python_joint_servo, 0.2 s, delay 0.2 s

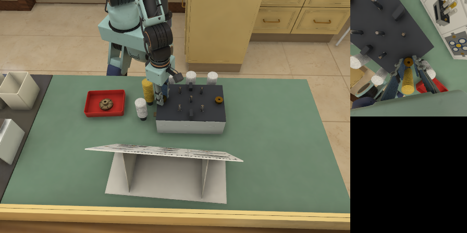R joints -46 22 1 116 -1 41 144, 319 312 122, 0 0 -100, 99 -10 0, 27. Torso joints 348. Camera 838 584 858, -51 -22 -83, -39 92 0
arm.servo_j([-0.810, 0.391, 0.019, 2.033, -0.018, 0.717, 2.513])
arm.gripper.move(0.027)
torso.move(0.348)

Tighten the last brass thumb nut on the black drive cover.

arm.servo_j([-0.862, 0.385, -0.040, 2.037, 0.022, 0.712, 2.755])
arm.gripper.move(0.038)
